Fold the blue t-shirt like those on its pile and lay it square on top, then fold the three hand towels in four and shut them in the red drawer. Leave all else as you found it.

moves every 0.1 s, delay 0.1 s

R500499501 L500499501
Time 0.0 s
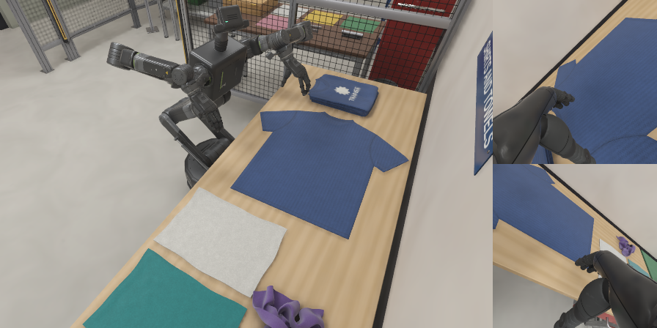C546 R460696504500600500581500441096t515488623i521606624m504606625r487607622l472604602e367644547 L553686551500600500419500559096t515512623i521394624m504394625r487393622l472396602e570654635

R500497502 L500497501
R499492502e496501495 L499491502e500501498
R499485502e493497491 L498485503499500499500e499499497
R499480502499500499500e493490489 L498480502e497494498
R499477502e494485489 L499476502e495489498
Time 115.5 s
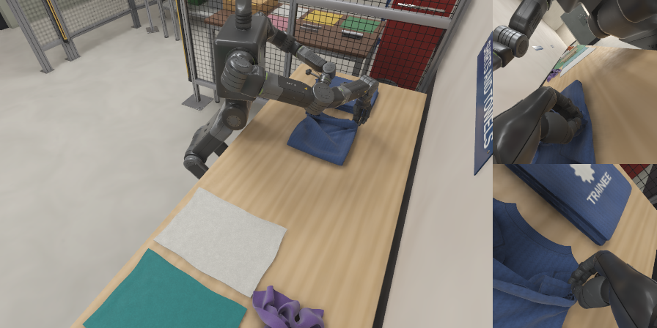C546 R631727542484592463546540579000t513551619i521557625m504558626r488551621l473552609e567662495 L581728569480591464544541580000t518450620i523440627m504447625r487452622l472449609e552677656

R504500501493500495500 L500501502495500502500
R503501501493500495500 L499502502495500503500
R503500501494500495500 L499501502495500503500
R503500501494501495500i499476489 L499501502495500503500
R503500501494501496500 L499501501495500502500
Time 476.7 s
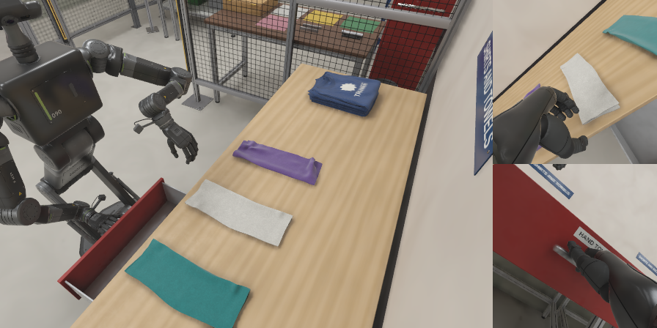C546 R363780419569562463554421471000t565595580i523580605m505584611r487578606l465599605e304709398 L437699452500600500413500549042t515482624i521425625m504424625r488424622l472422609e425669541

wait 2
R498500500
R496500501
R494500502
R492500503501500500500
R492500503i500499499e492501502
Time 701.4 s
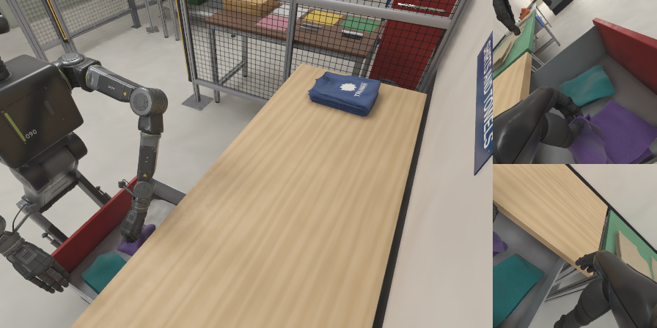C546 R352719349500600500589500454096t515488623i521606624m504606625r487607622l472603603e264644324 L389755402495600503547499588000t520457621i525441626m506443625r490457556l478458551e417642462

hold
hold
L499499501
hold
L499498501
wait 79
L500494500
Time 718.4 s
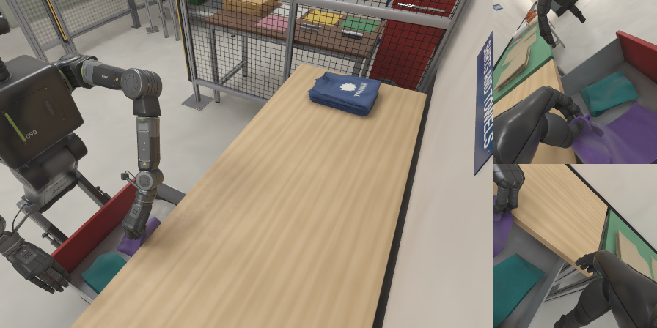C546 R352719349500600500589500454096t515488623i521606624m504606625r487607622l472603603e264645324 L400734393495600502547500588000t520457621i525441626m506443625r490457556l478458551e416625460

L502511500
L500511501
L499510502501501500500
L496509504502501499500e498506496
L493509506503500499500e498503497
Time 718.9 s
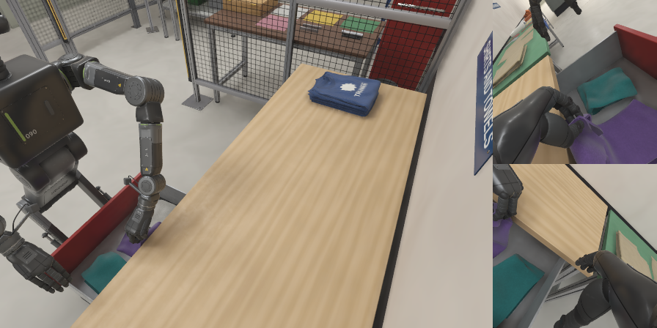C546 R352719349500600500589500454096t515488623i521606624m504606625r487607622l472603603e264644324 L401740393495600503548499588000t520457621i525441626m506443625r490457556l478458551e416631460

L490509509504500499500t501467480e498502497
L489508510504500499500e498502496
L489507510503500499500e498502496
L490508509503500499500e498504496
L490508508504500499500e498504497
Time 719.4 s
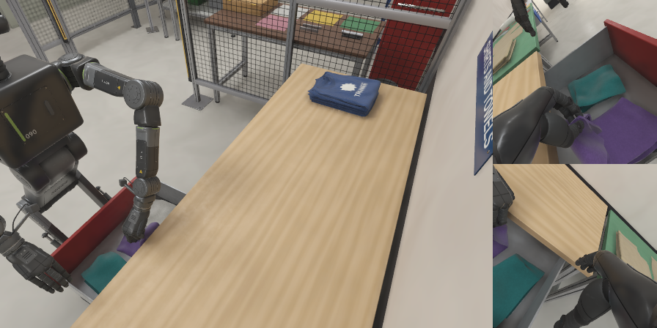C546 R352719349500600500589500454096t515488623i521606624m504606625r487607622l472603603e264644324 L396745397497599510548493588000t520457621i525441626m506443625r490457556l478458551e415633459

L490509507504500499500e498505497
L491509507504501499500e497505495
L491509508504501499500e497505495
L492507508503500499500m499520489e498504497
L492507507503500499500e498503498
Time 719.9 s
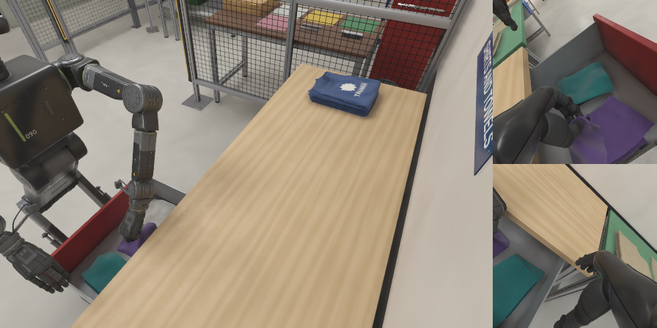C546 R352719349500600500589500454096t515488623i521606624m504606625r487607622l472603603e264645324 L391750401499599517548486586000t520457621i525441626m506444625r490457556l478458551e414636457

L492507506503500499500e497505496
L492507506503500499500i495524489e497506495
L493506506503500500500e497505495
L493505506503500500500e497505495
L496502503
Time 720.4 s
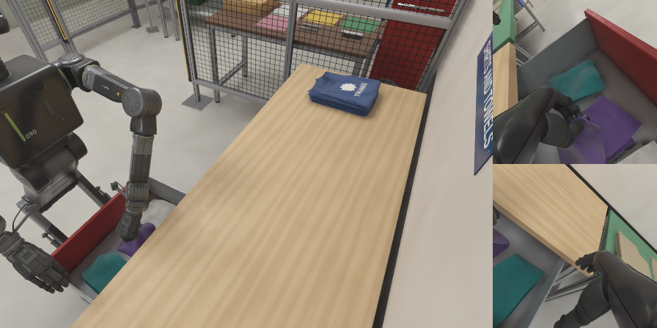C546 R352719349500600500589500454096t515488623i521606624m504606625r487607622l472603603e264645324 L387754404500597522548480585000t520457621i524441626m505444625r490457556l478458551e413639456

hold
hold
hold
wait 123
L500499502e504506507
Le506511511
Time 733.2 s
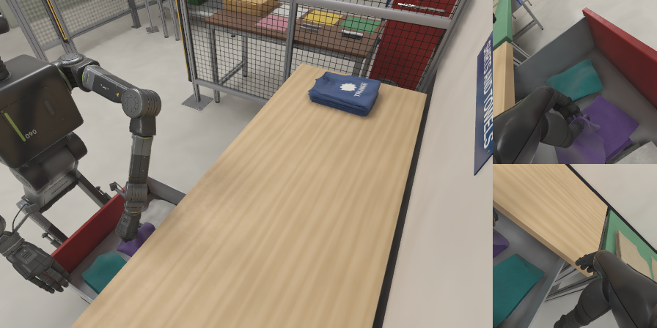C546 R352719349500600500589500454096t515488623i521606624m504606625r487607622l472603603e264644324 L386755405501597523548479585000t520457621i524441626m505444625r490457556l478458551e413639455

L500500502t501466480e506513513
Le506514515
Le506518518
Lm500520488e505520518
Li495525489e504522520
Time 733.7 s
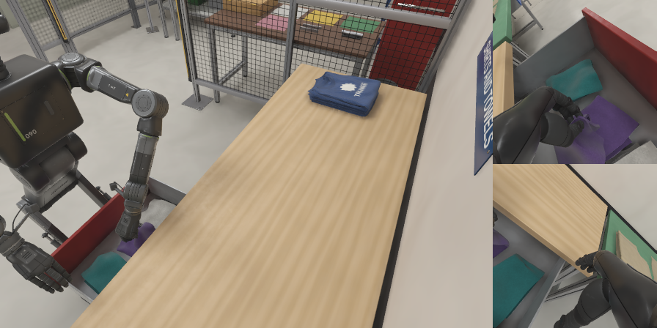C546 R352719349500600500589500454096t515488623i521606624m504606625r487607622l472603603e264644324 L386755405501597523548479585000t520457622i524441626m505444625r490457556l478458551e417646464

Le503526522
Le501528523
L499499501500501500500t501465479m499521488e498530522
Le495531521
Le492531520
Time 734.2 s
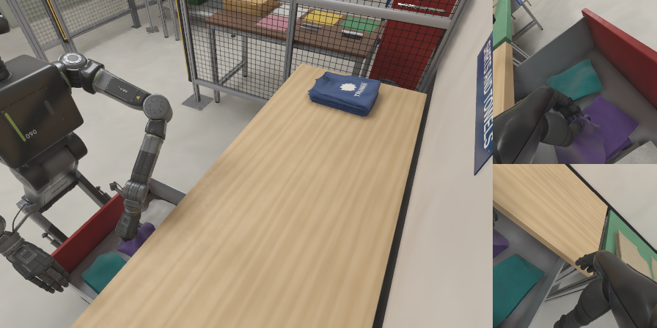C546 R352719349500600500589500454096t515488623i521606624m504606625r487607622l472603603e264644324 L386755405501597523549479585000t521457622i525441626m506444625r490457556l478458551e418660475

Le489531518
Le487531516
Li493525488e485531514
Le482530512
Le480530511
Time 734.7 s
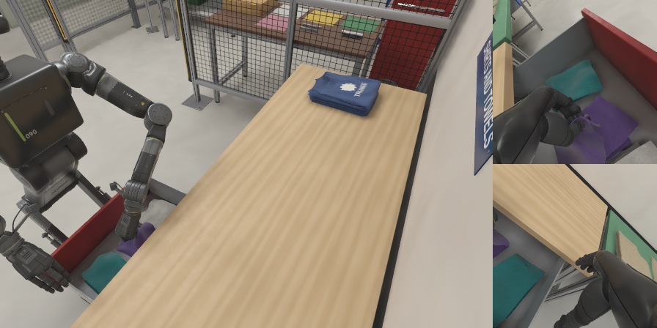C546 R352719349500600500589500454096t515488623i521606624m504606625r487607622l472603603e264644324 L386755405501597523549479585000t521457622i526441626m506444626r490457556l478458551e412677485

Le478529508
Le476529506
L500499500e473527504
Le472526501
Le470524499
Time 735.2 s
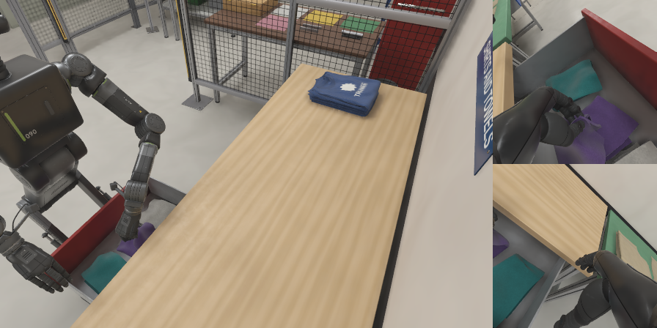C546 R352719349500600500589500454096t515488623i521606624m504606625r487607622l472603603e264644324 L386755405501597523549480585000t521457622i526441626m506444626r490457556l478458551e399692489

L501500503e474520500
L503499508e486511505
L505499512
L506499514
L505500514
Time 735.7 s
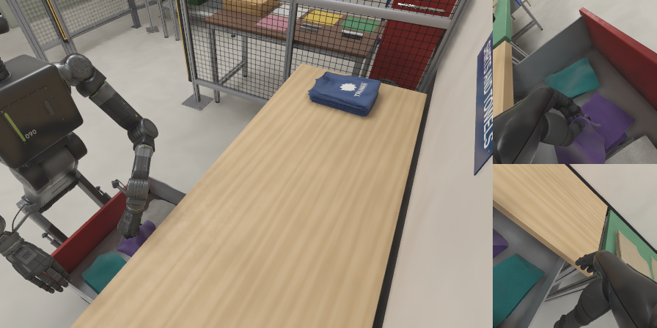C546 R352719349500600500589500454096t515488623i521606624m504606625r487607622l472603603e264644324 L387754408501597523548479585000t521457622i526442626m506444626r490457556l478458551e390701492

L503500514
L503500513
L502501512
L501501511
L500501510
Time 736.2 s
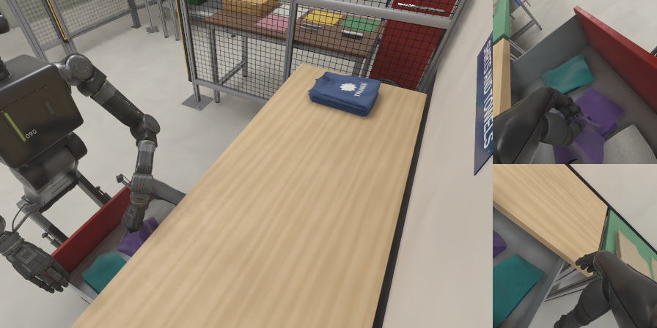C546 R352719349500600500589500454096t515488623i521606624m504606625r487607622l472603603e264644324 L389755415501597523549479585000t521457622i526442626m506444626r490457556l478458551e390700498

L499501508
L498501506
L497503505
L495506503
L493509502
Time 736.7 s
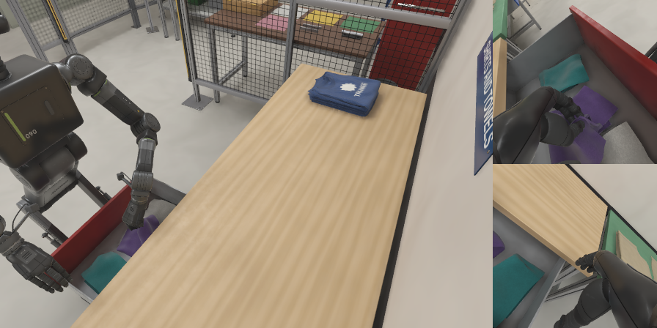C546 R352719349500600500589500454096t515488623i521606624m504606625r487607622l472603603e264644324 L388756418501597523548479585000t521457622i526442626m506444626r490457556l478458551e390701502

L493510500
L494510499499500500500
L494508497498500500500
L493507495497500500500
L493506493497499501500
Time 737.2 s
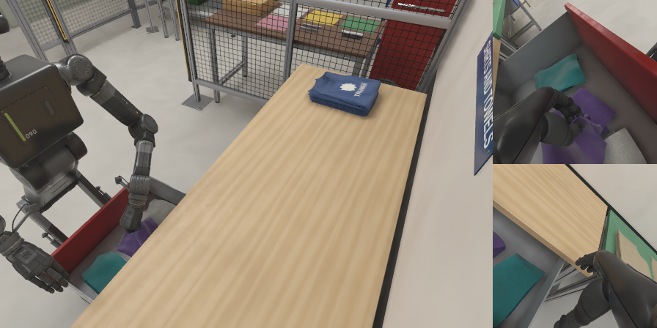C546 R352719349500600500589500454096t515488623i521606624m504606625r487607622l472603603e264644324 L384762417501598521549481585000t521457622i526441626m506444626r490457556l478458551e387703502

L493506493498499501500
L493506492498500500500m498522487
L493506492497500500500t501464478
L494507494497500501500
L494507495497500501500
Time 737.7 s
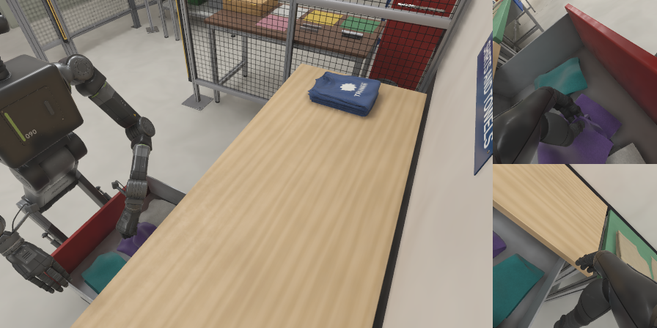C546 R352719349500600500589500454096t515488623i521606624m504606625r487607622l472603603e264644324 L380765413500599517548485586000t521457622i526441626m506444626r490457556l478458551e384705500

L494507495497500500500
L494507496497500500500
L495507497
L495507497498499500500
L495507497497499500500
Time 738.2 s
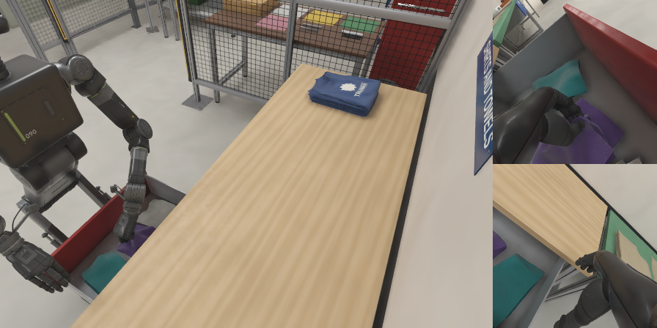C546 R352719349500600500589500454096t515488623i521606624m504606625r487607622l472603603e264644324 L377769410499599513548489587000t521457622i526441626m506444626r490457556l478458551e381706499

L496507497497500500500
L496506497498500500500
L496505498498500500500
hold
hold
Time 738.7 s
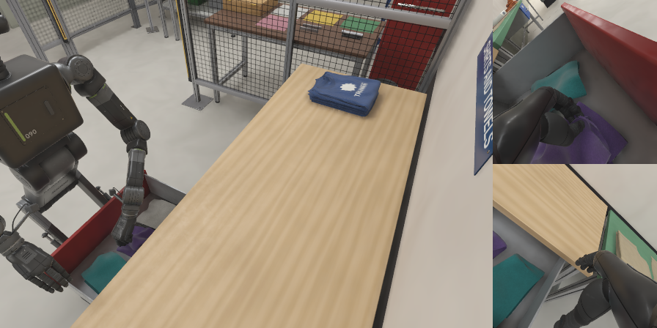C546 R352719349500600500589500454096t515488623i521606624m504606625r487607622l472603603e264644324 L374773408499600508548493588000t521457622i526441626m506444626r490457556l478458551e378707499

hold
hold
hold
L501501500
L502501500
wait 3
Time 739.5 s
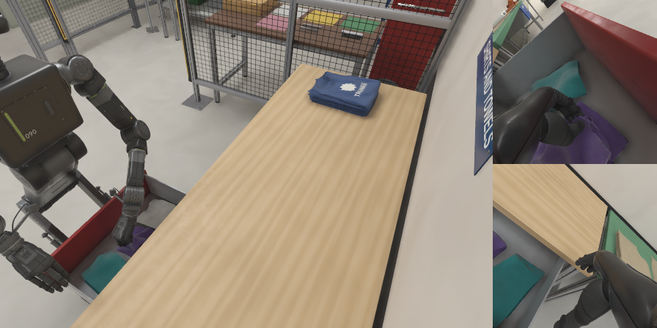C546 R351719349500600500589500454096t515488623i521606624m504606625r487607622l472603603e264644324 L375773408499600508548493588000t521457622i526441626m506444626r490457556l478458551e378707498

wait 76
L498500501
L497500500
L496500500499500501500
L495500500
L496500501
L496499501500499501500
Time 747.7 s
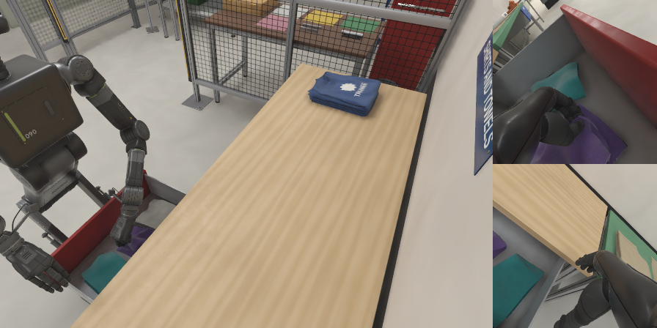C546 R351719349500600500589500454096t515488623i521606624m504606625r487607622l472603603e264644324 L373773408498600507548494588000t521457622i526441626m506444626r490457556l478458551e377708499

hold
hold
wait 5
L500500499t500467481i494523490m499520488
L499500498t497486493i496509496m500505495r500501502l500500501
L499499498t495516502i499488499m501485499r500501504l501502505
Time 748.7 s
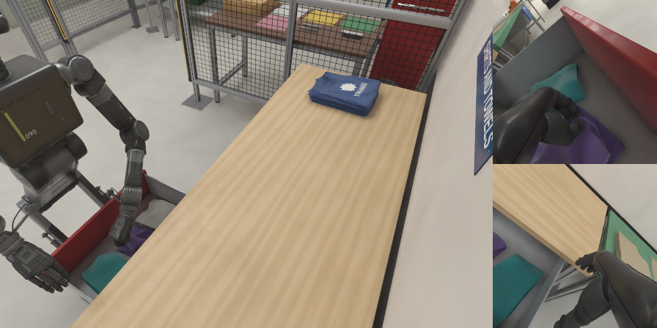C546 R352719349500600500589500454096t515488623i521606624m504606625r487607622l472603603e264644324 L371773408497600508547495588000t520457622i523440627m505444626r490457556l478458551e377708499

L500499498t495531503i502479499m501479500r500501506
L499499498t495534502i501478499m501475500r500501504
L499499498t498523500i500486499m500484500l500500502
L499499498499500500500t500507499i500496499m500494499r500500502l500500502
L499499497t500499500i500501500r500500502
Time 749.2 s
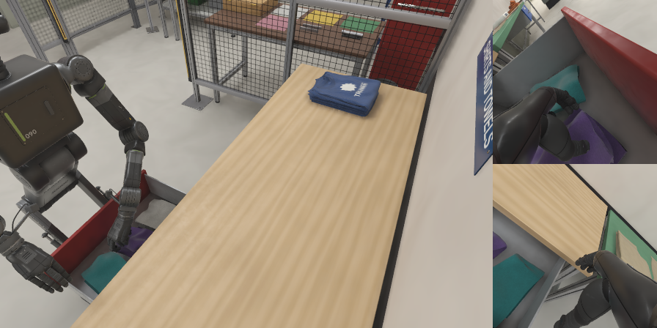C546 R351719349500600500589500454096t515488623i521606624m504606625r487607622l472603603e264644324 L371773406498600507547495588058t515490624i524417625m506417625r490459562l478460557e376708498

L499499497m500502500r500500502l500500502
L499499497r500500502
L499499498
L499499498r500501501l501501501
L499499498r500501501
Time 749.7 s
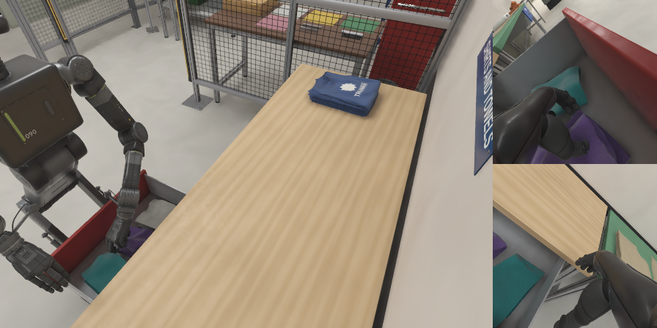C546 R351719349500600500589500454096t515488623i521606624m504606625r487607622l472603603e264644324 L370773405498600507547495588054t515488625i524419625m506419625r490459565l478460559e376708497

L499499498
L500499498
L500499498
L500500499500501500500
hold
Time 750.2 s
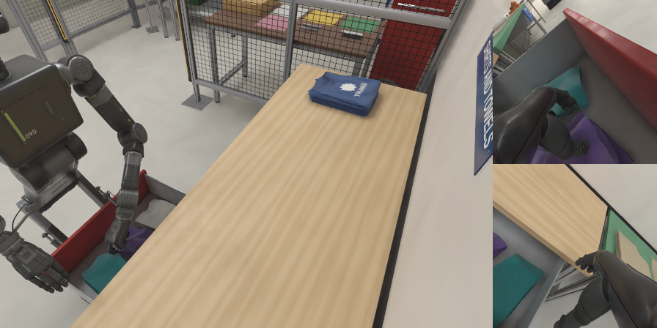C546 R352719349500600500589500454096t515488623i521606624m504606625r487607622l472603603e264644324 L369772403498600507547495588054t515488625i524419625m506419625r490460566l479461560e376708495

hold
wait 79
L501492501
L501484501
L501480501
L501480502500499500500
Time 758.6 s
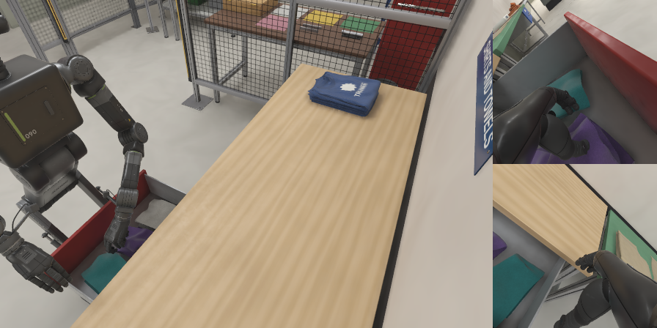C546 R352719349500600500589500454096t515488623i521606624m504606625r487607622l472603603e264644324 L369769403498600507548495588054t515488625i524419625m506419625r490460566l479461560e376708496

L502480502500497499500
L503479502499495499500
L504478503499493500500e503498509
L506478505499492500500
L509479505498491499500
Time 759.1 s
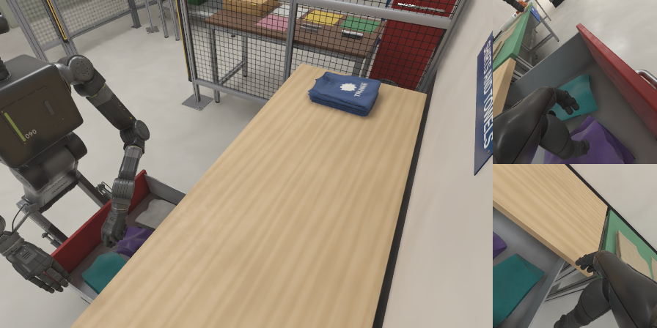C546 R351719349500600500589500454096t515488623i521606624m504606625r487607622l472603603e264644324 L370758404498600506541496591054t515488625i524419625m506419625r490460566l479461560e378707499

L511480505498491499500
L513481506498491499500
L515481506498491500500
L516482507499492500500
L516484507499492499500
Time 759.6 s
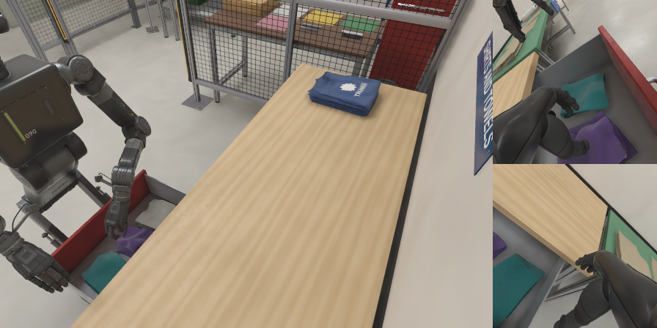C546 R351719349500600500589500454096t515488623i521606624m504606625r487607622l472603603e264644324 L376748407499600502525499597054t515488625i524419625m506419625r490460566l479461560e378707505

L515486506499493499500
L513488506499494500500
L509492504499496500500e497501503
hold
hold
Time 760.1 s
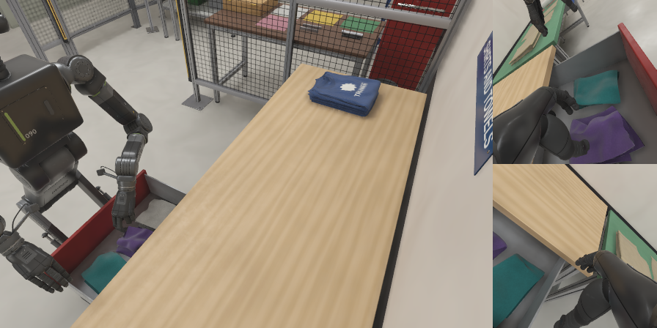C546 R352719349500600500589500454096t515488623i521606624m504606625r487607622l472603603e264644324 L383741410500600500514500599054t515488625i524419625m506419625r490460566l479461560e378707509

hold
hold
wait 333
L504504498500504498500t500497500i500503500m500503500
L507509496499507497500t500495500i500505500m500505500
L509512495498509497500i500505500
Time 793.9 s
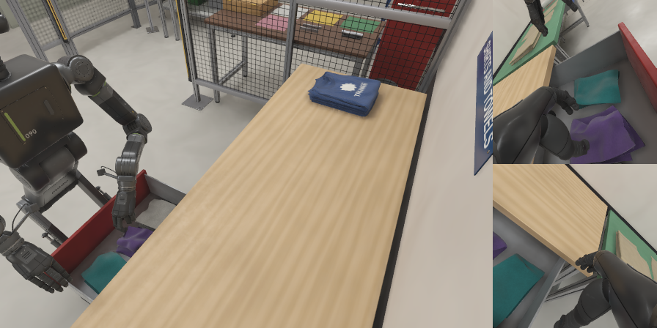C546 R351719349500600500589500454096t515488623i521606624m504606625r487607622l472603603e264644324 L384742409501600500516500599053t515487625i524419625m506419625r490460566l479461560e378707508

L509513495498510496500t500496500i500505500m500505500
L509513494499511496500t500496500i500505500m500504500
L509514494499511496500t500496500
L510516495498512495500t501490498i499505499m500504499r500500499l500500499
L510517496498512495500t500499500i500501500m500501500r500499500l499500500
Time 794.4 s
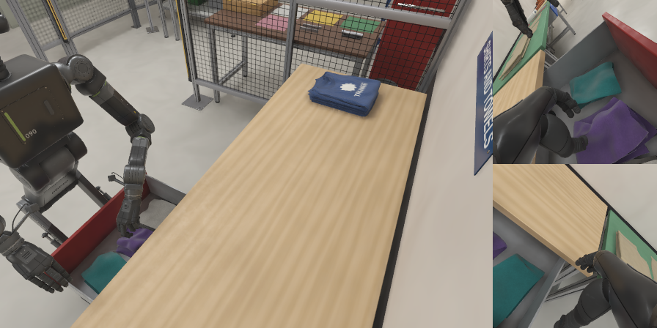C546 R352719349500600500589500454096t515488623i521606624m504606625r487607622l472603603e264644324 L389749406508600497534500594039t515481625i524427625m506427625r490460566l479461560e383705505

L509517496499511496500t500491498i500504499m500504499r500500499l500500499
L509517496499509496500t499503501i500498501m500499501r500500501l500500501
L509517496499505498500
L509517496t500505501
L509517496
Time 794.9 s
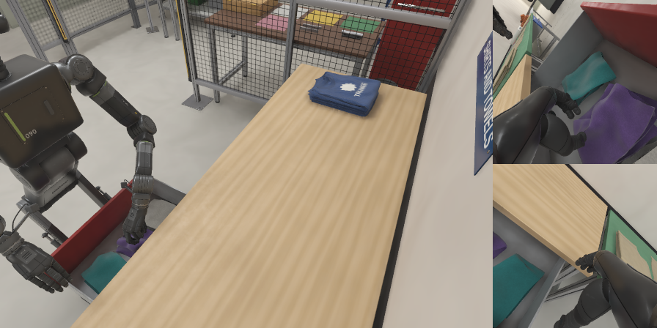C546 R352719349500600500589500454096t515488623i521606624m504606625r487607622l472603603e264644324 L393759403514599493550499587033t515477624i523428625m506428625r490460566l479461560e385703501

L507517497
L505517498
L502516500
L501515501
L501513501
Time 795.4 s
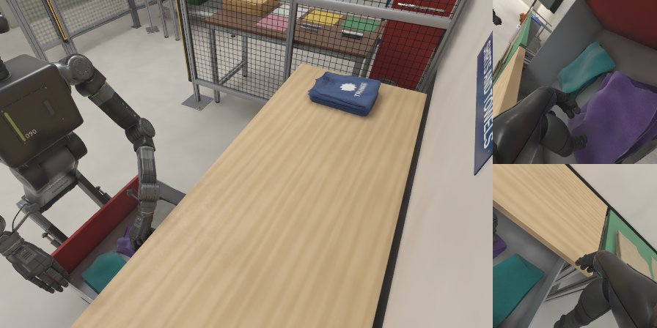C546 R352719349500600500589500454096t515488623i521606624m504606625r487607622l472603603e264644324 L397768402514599493550500587036t515479624i523428626m506428625r490460566l479461560e384704497

L500508500
hold
hold
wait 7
L501500501
L501501501
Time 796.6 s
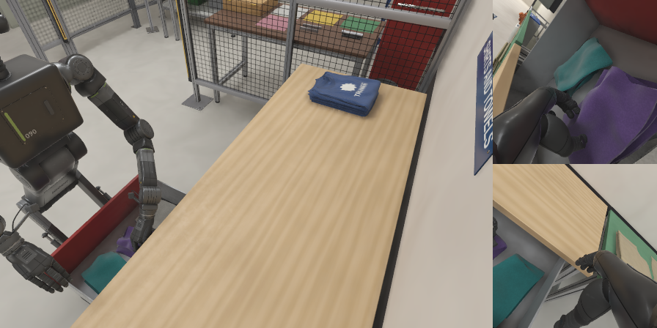C546 R352719349500600500589500454096t515488623i521606624m504606625r487607622l472603603e264644324 L397772402514599493550500587036t515479624i523428626m506428625r490460566l479461560e383705496

L501501500
hold
L501500500
L501501501
L500501501
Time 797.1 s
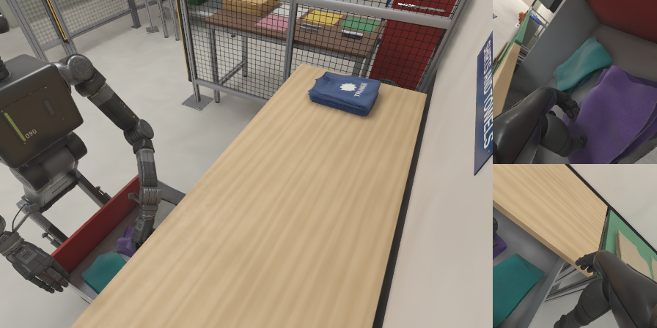C546 R352719349500600500589500454096t515488623i521606624m504606625r487607622l472603603e264644324 L397773401514599493550499587036t515479624i523428626m506428625r490460566l479461560e383705495

L500501501
L500501500
L501501500
L501501500
L501501501
